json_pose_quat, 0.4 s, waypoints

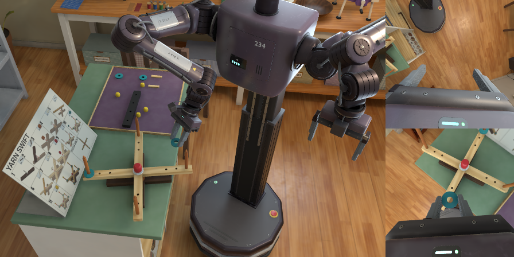R 338 -150 1033, 43 -14 -89, -31 -95 0, 36. L 331 362 1328, 0 0 -100, 0 100 0, 110. Base. Camera 1098 418 2084, -58 -38 -72, -56 83 1
{"right": {"position": [0.338, -0.150, 1.033], "rotation": [0.038, 0.960, -0.150, 0.232], "gripper": 0.036}, "left": {"position": [0.331, 0.362, 1.328], "rotation": [0.001, -0.001, -1.000, 0.002], "gripper": 0.110}, "base": [0.000, 0.000, 0.000]}

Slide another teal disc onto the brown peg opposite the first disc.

{"right": {"position": [0.330, -0.109, 1.024], "rotation": [0.026, 0.967, -0.106, 0.231], "gripper": 0.033}, "left": {"position": [0.330, 0.361, 1.328]}}
